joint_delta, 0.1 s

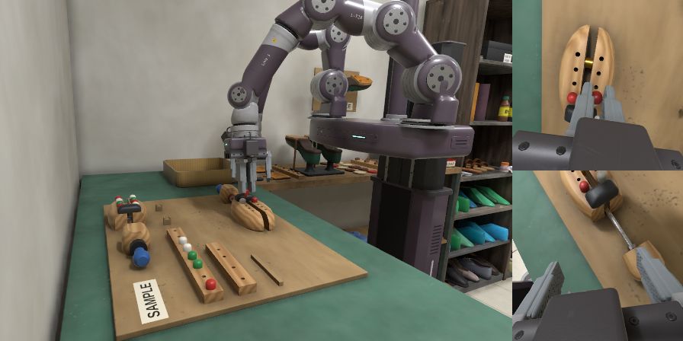R joints 19 -1 85 82 77 41 -157, 364 -141 87, 25 59 -77, 92 -39 -1, 94. L joints -29 43 20 85 -15 38 129, 448 15 97, 1 17 -98, 100 -3 0, 14. Torso joints 786. Base. Camera 778 733 298, -43 -88 -19, -90 44 3

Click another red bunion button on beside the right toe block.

L500504501498499497502486 B500500500
